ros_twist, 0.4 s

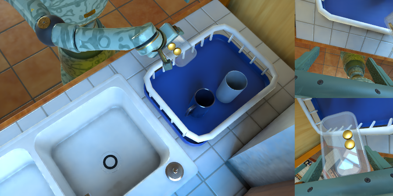R 579 80 1113, -12 65 -75, -10 -76 -64, 90. L 501 273 1170, 0 0 -100, 0 -100 0, 110. Camera 930 -351 1889, -27 29 -92, 61 79 6

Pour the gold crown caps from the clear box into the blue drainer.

right_twist: {linear: {x: 0.053, y: 0.021, z: -0.041}, angular: {x: 0.19, y: 0.42, z: -0.50}}
right_gripper: {position: 0.085}
left_twist: {linear: {x: 0.000, y: 0.000, z: 0.000}, angular: {x: 0.00, y: 0.00, z: 0.00}}
left_gripper: {position: 0.110}
